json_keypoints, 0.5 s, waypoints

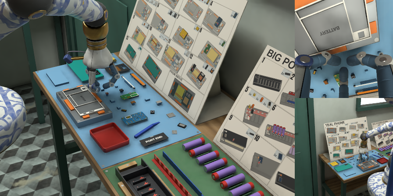R 463 -15 40, -1 0 -100, 75 66 0, 15, tips 0 -14 133, 13 7 133, -15 8 133. Base. Camera 40 -1073 717, 42 74 -53, 87 -49 0
{"arm": {"points": [463.5, -14.9, 159.7, 449.9, -26.5, 39.8, 475.9, -3.5, 39.7], "thumb": [0.0, -14.5, 132.7], "index": [12.5, 7.1, 132.6], "middle": [-14.9, 8.5, 132.9]}, "base": [0.0, 0.0, 0.000]}

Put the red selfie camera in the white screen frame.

{"arm": {"points": [489.0, -6.2, 145.7, 480.1, -20.7, 25.8, 496.7, 7.8, 25.7], "thumb": [0.0, -14.2, 132.2], "index": [12.0, 6.8, 132.0], "middle": [-12.5, 7.0, 132.2]}, "base": [0.0, -0.4, 0.000]}
